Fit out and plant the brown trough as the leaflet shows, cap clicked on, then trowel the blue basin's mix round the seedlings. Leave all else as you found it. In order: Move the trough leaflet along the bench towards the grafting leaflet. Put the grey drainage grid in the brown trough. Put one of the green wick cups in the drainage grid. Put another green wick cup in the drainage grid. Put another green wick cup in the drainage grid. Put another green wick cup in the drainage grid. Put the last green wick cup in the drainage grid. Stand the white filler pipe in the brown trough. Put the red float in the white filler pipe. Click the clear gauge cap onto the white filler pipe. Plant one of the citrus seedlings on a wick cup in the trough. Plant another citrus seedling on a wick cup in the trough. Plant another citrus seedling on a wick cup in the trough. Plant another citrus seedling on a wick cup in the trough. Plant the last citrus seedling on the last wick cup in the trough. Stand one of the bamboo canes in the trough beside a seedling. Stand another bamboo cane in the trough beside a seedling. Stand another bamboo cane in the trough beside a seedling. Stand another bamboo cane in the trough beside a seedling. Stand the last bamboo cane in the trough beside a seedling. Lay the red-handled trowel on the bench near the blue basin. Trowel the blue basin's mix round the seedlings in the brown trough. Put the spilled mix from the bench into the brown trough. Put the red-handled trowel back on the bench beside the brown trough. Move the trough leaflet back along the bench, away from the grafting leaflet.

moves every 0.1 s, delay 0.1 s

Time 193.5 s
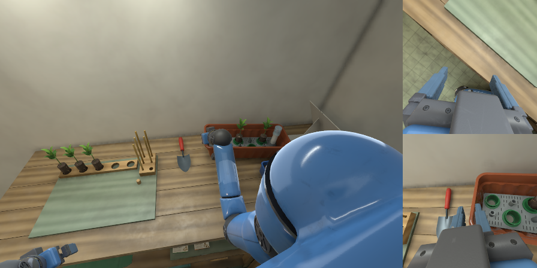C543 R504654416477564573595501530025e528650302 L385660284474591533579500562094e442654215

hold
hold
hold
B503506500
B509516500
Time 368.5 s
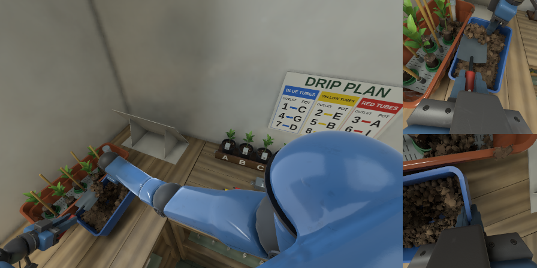C543 R404689372493597523548483586008e474622314 L370674322522562576595503470022e420647229

L477500514496488490500
L477503513494491486500
L482502511494493485500
L489500508493493485500
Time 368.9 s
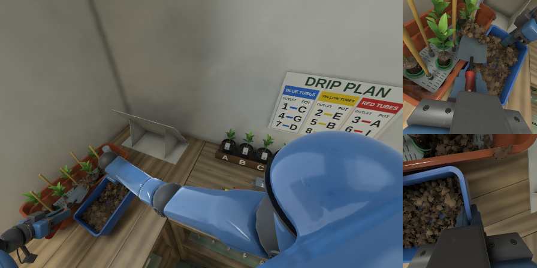C543 R404689372493597523548483586008e474622313 L360675328520564574598484487022e413643234

L497497506493492485500
L503495505493492485500
L504494504493492486500
L505494504493492486500
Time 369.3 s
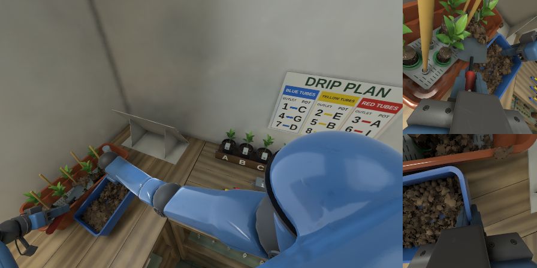C543 R404689372493597523548483586008e474622314 L359674331527566570592461502022e406638240

L505494504493492485500
L505494504493492485500
L504493504494491485500
L505492502496491485500
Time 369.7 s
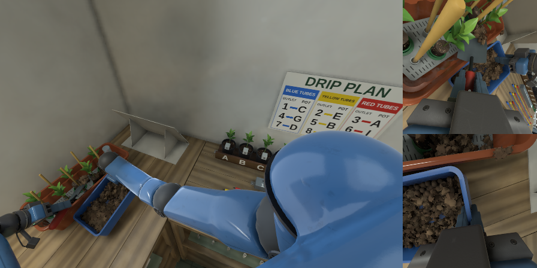C543 R404689372493597523548483586008e474622313 L361672334533567566580442519022e404634243

L505492501498490485500
L505492501498490485500
L505491500500489485500
L504491499501489486500
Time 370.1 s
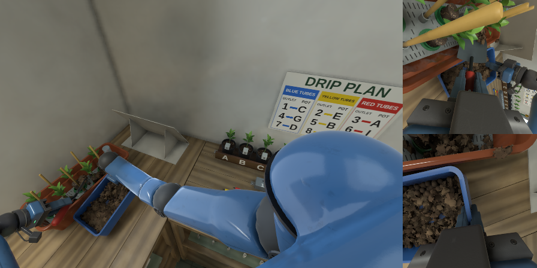C543 R404689372493597523548483586008e474622314 L363669335538562569560427532022e402634244

L504491499501489486500
L505491499502489486500
L505492499502489486500
L504493499502489485500
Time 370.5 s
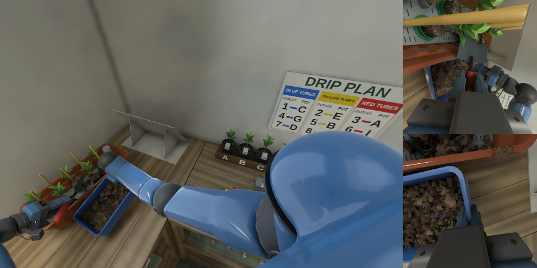C543 R404689372493597523548483586008e474622314 L364666334538552577536415540022e405637241

L503493499502489485500
L503495498503490485500
L504496498504491484500
L504497498504491484500
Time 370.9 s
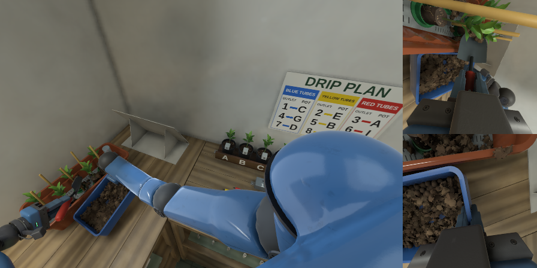C543 R404689372493597523548483586008e474622314 L366664334536540584508409540022e408640237

L503497499504492484500
L503498499504492484500
L502498498504492484500
L502498498504493485500
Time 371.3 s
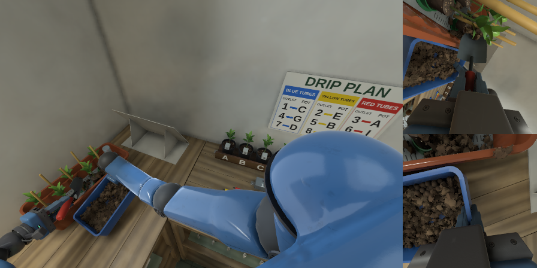C543 R404689372493597523548483586008e474622314 L367663334533527590480408534022e411643234

L501499499503495491500
L501499499
hold
hold
